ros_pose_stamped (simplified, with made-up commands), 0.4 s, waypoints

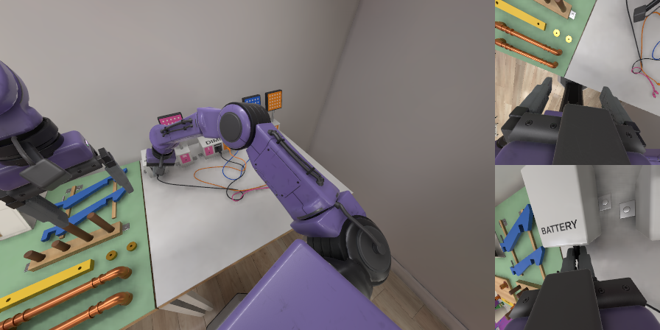R 703 -88 869, 35 33 -88, -22 -88 -42, 11. L 422 41 1118, 0 0 -100, 0 -100 0, 94. Base. Head -42 46. Camera 110 -54 1381, 52 -47 -71, -67 -74 0
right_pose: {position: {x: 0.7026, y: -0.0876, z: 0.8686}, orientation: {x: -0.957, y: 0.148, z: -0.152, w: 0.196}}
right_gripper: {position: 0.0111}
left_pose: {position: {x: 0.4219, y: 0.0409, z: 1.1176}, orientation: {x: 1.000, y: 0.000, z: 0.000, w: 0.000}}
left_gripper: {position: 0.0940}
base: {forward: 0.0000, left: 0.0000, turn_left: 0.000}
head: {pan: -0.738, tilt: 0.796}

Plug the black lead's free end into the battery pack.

right_pose: {position: {x: 0.7140, y: -0.0907, z: 0.8685}, orientation: {x: -0.957, y: 0.148, z: -0.153, w: 0.199}}
right_gripper: {position: 0.0000}
left_pose: {position: {x: 0.4218, y: 0.0408, z: 1.1176}, orientation: {x: 1.000, y: 0.000, z: 0.000, w: 0.000}}
base: {forward: 0.0001, left: 0.0000, turn_left: 0.000}
